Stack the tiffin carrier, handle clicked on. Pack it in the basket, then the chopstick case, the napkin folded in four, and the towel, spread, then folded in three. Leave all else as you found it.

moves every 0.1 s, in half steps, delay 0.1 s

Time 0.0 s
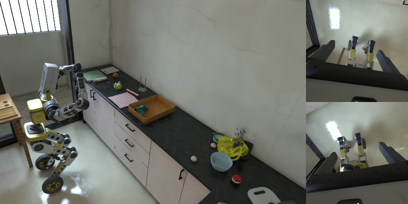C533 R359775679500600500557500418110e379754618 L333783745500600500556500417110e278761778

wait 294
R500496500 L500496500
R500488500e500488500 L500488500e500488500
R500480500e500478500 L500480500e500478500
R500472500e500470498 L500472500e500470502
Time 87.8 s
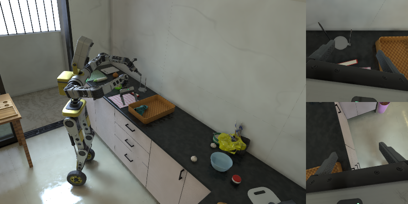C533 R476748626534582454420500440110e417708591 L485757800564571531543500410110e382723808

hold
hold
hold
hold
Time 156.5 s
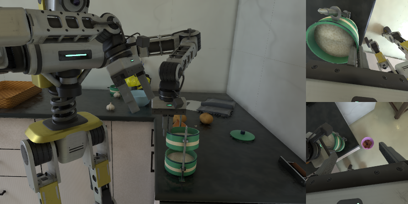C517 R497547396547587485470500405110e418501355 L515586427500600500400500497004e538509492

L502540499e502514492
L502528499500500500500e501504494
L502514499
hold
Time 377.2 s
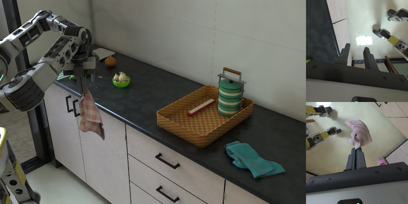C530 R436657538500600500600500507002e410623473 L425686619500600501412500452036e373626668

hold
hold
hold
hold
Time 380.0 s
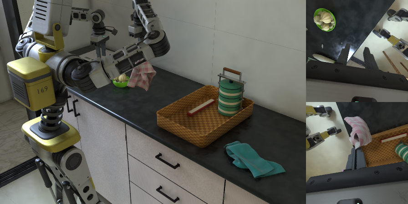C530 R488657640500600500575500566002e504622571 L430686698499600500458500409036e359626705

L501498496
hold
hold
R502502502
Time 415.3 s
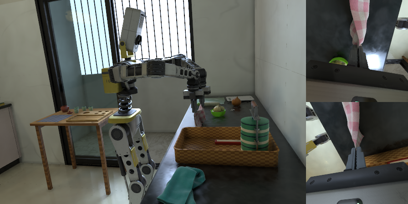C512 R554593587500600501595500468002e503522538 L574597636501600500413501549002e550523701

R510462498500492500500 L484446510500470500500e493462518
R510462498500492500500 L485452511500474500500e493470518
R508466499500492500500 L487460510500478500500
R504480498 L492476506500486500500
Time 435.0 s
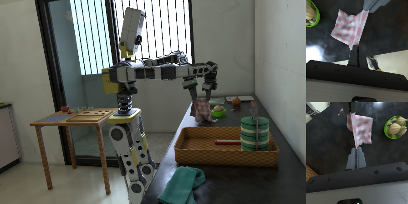C512 R577587613490595529559482579002e518531564 L559588627520597486439500420002e549517705

R465558455481500513500 L464558453
R467556456485500511500 L467556456
R470548458489500509500 L471548460
R471544463492500506500 L473544464
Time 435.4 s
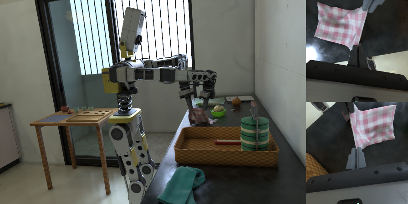C512 R571598605483597519560495580002e517533561 L553598619520597486439501420002e550522696

R476540466495500503500 L475540468
R476538469496500502500 L476538469e498518459
R476538469e485512471 L476538469
R476538469e485510471 L476538469
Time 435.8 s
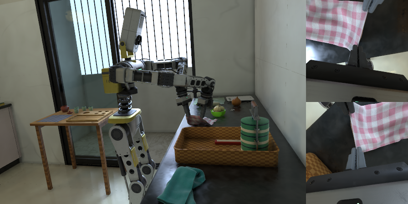C512 R565607597481597515560500580002e514537555 L547607612520597486439501421002e550528687

R477538468e482514472 L476538469
R476538469e485516474 L476538469
R478536471e484514476 L477536468
R478536471e484514479 L478536471
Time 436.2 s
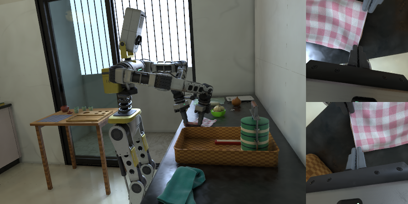C512 R560615591481597515560500580002e511540549 L542616605520597486439500420002e548534678

R481530473 L481530476
R489518485 L489518485
R497506495
hold
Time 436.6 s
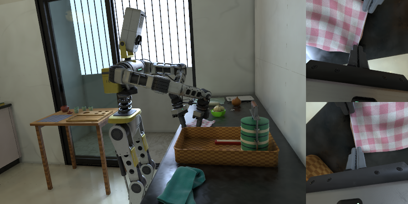C512 R557621586481597515560499580002e507543545 L539621600520597486439501420002e546538672

hold
R500500500500500500524 L500500500499500502524
hold
hold
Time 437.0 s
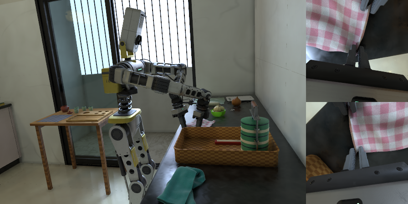C512 R557621586481597515560499580024e507543545 L539621600519597485439500421023e546538672

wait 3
R498500499 L498500499
R490500487 L490502487
R482500474 L483502477
R482488472 L479492475
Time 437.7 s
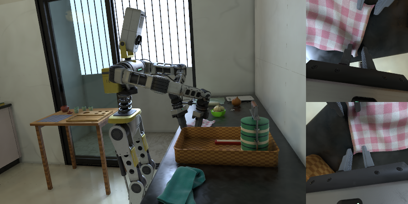C512 R555621584481597515560500580026e507543544 L537621599519597485439499420026e546539671

R487474478502500501500 L486478480
R493458489 L493462489
R498444499500502500500 L500450497
R500430506496514499500e492458485 L508434506503502500500
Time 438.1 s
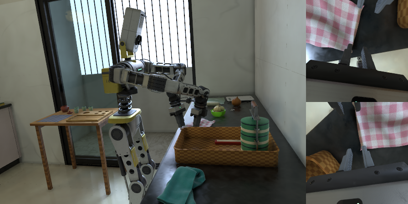C512 R553614580481597516561499580026e503540539 L535615595519597485439500420026e545537668

R498426509493530496500e495452485 L514422517504508501500
R494444508487548494500 L531424532509528508500
R487466502482562493500 L549434547515550513500
R485478503482568493500 L560440553518560513500e512460554
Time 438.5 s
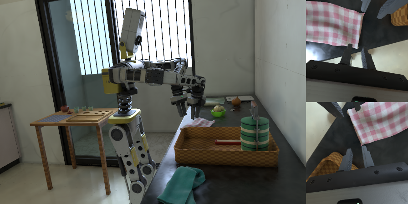C512 R552600582490599511584502555026e500530534 L541598602512599489424501435026e548526677

R482488506484570491500 L560450556518562513500
R479494509485572493500 L557464559517564511500
R477498515488572495500e497484497 L555480565515566507500
R473504522491572498500 L551500572510568503500
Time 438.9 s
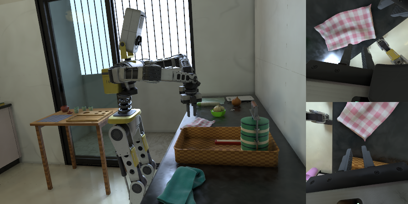C512 R547598584499600503600501504026e498526532 L554589615500600498403500477026e550522687

R470510529494572500500 L549518578504568501500
R469514534499570502500 L546530581502568501500
R470514535500566500500 L545532580500566500500
R475512529500552500500e509502508 L542530575500564500500e494510560
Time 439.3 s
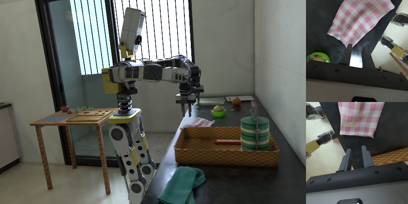C512 R541600590500600501591500459026e499526533 L563594630499600500402499521026e550525698

R483508520500536500500 L537526568501558498500e493508552
R492504509500518500500 L528520553501544498500e493508539
L519516537500530500500e495506525
L511508518500516500500
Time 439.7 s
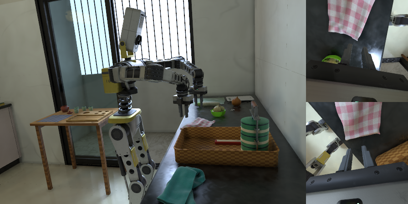C512 R538601593500600500580500440026e501527534 L570599643499600500417499556026e549527709

hold
hold
L500500500
R500502503500502500500 L500504500
R497518513500506500500 L500522497500496500500
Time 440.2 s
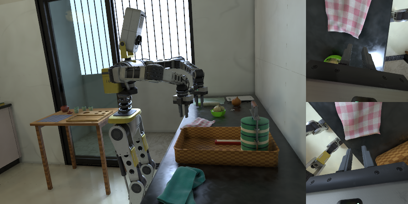C512 R538601593500600500580500440026e501527534 L571600644499600500420499560026e548527711

R492536525500510500500 L498542493500490500500
R493548530500514500500 L496554492500486500500
R491550532500516500500 L496556492500486497500
R491544526500512500500 L498552493500488497500
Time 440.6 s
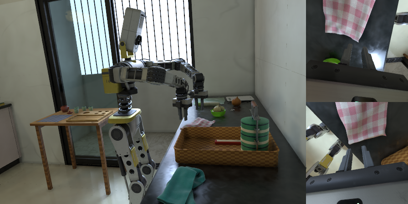C512 R537608598500600500575500434026e503531537 L571607643499600500416499555026e549532709

R493538520500508500500 L500544494500492500500
R497534513500506500500 L500538497500494500500
R498534506 L498534499e501510490
R500532503 L498532499
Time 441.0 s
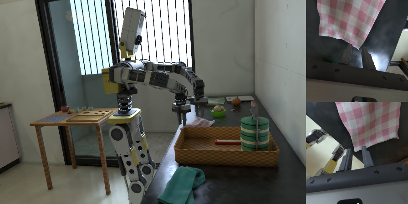C512 R536617602500600500570500429026e506537541 L571618642500600500413500549026e549537706

R500530500e504512508 L501530498
R500518500e502504504 L500520500
hold
hold
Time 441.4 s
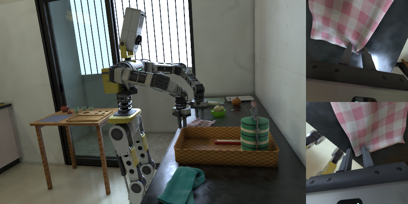C512 R536623603500600500570500429026e506539543 L571624642500600500412500548026e549539704

hold
hold
R500500500500500500474 L500500500500500500474
hold
hold
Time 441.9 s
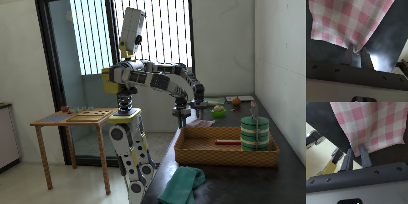C512 R536623603500600500570500429006e506540543 L571624642500600500413500548006e549539704

hold
L500504503
hold
hold
R500486497502496501500 L500486503500514500500
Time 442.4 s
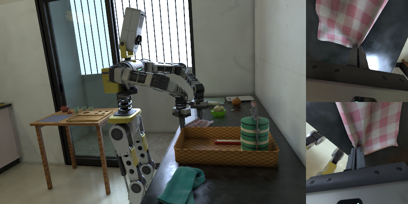C512 R536623603500600500570500429002e506539543 L571623642500600500413500549003e549539704

R500468497502492501500 L500470503500530500500
R505456494500488500500 L503458500500528500500
R510454488499486502500 L503452497502516501500
R519446477499484502500 L501446493502500501500
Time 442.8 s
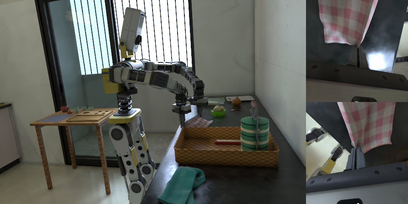C512 R537614601500600501576501435002e506535541 L571615642500600500422500563002e549535706

R527440471500482500500 L501440490500488500500
R531436466500480500500e490458484 L501436490500482500500
R531436466500480500500 L501440490500480500500
R533436468498478499500 L501446490500480500500
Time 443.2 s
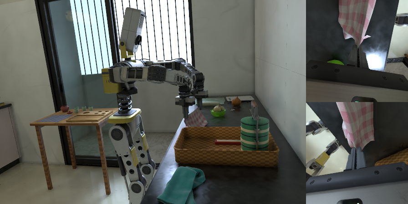C512 R542602595500600501583501445002e504529538 L571603640500600500417500555002e549530706

R537440469500474500500 L498450490500478500500e501468493
R542446470500472500500 L496452492502476501500
R546452471500470500500 L495452493500472500500
R552456473498466499500 L492452494500466500500
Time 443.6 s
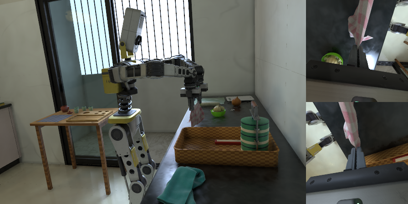C512 R551590589500600501593501462002e502523536 L570592638500600500408500540002e549524705

R553460474498464499500 L492452494500462500500
R548466478500466500500 L492458494502464501500
R541474482500472500500 L491466495500470500500
R525486489498484499500 L494482498500482500500
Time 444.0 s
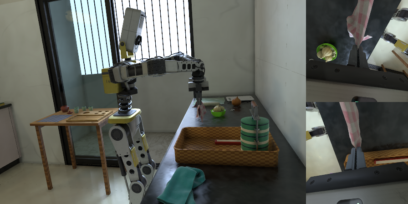C512 R562581584499600501599501487002e504520539 L568582636500600500401500514002e549519705

hold
R500500497
hold
hold
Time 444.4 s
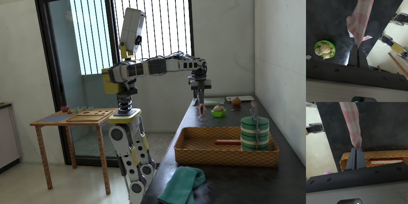C512 R564580583500600501600500492002e505520540 L568580636500600500400500509002e549518705

hold
hold
hold
hold
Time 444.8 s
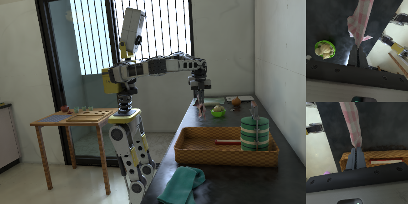C512 R564580583500600501600500492002e505520540 L568580636500600500400500509002e549518705

hold
hold
hold
hold
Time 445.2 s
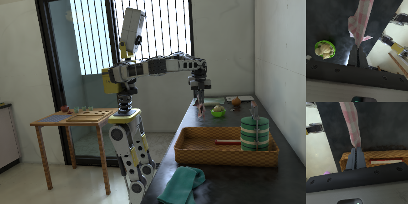C512 R564580583500600501600500492002e505520540 L568580636500600500400500509002e549518705

hold
hold
hold
hold
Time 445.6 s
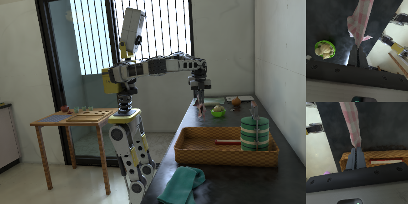C512 R564580583500600501600500492002e505520540 L568580636500600500400500509002e549518705

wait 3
R484506518500514500500e498494499 L505506512500512500500
R468510541500526500500e500488503 L509510523500526500500
R456512557500534500500e503494505 L511512530500536500500
R450512565500538500500e506500508 L514514533502540501500
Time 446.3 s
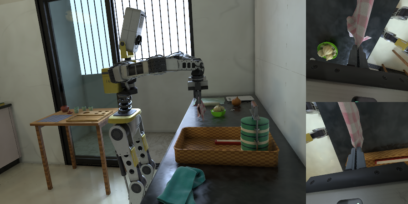C512 R559582589500600500598500479002e505519540 L569582639500600500402500521002e549519707

R449512567500540500500e511498515 L514514533502540501500
R449512567500540503500e514498520 L513514534500540500500
R450512568502542501500e518498526 L513514534500540500500
R449512569500542500500 L514514533500540500500
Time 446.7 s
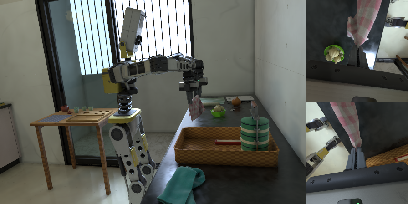C512 R548584603500600500587500451002e507518543 L572585646500600500413500550002e548521713

R449512567500540500500 L514514530501538498500
R454516561502538501500 L513516524501534498500
R472528536502530501500 L518528513500528500500
R495542509500520500500 L525540498500522500500
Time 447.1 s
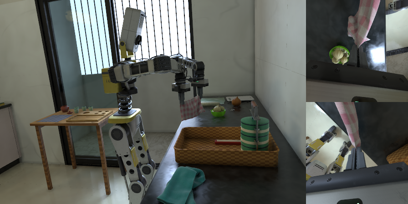C512 R538587617500600500569500428002e512518550 L575588652500600501430500571002e546523717

R513550485500510500500 L528548482500514500500
R525550471 L530550471e512520458
R528548464e493518486 L530548465
R531546461 L531544463
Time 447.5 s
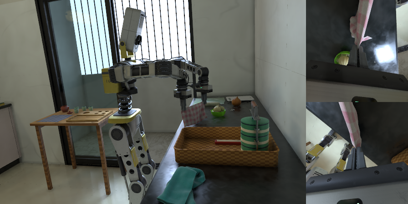C512 R542599613500600500564500424002e512525550 L582600647499600501436499577002e549529708

R532544459 L532544462
R533542458 L535542462
R533542458 L532542462500500497500
R532540459500500500500 L531538463497500495500
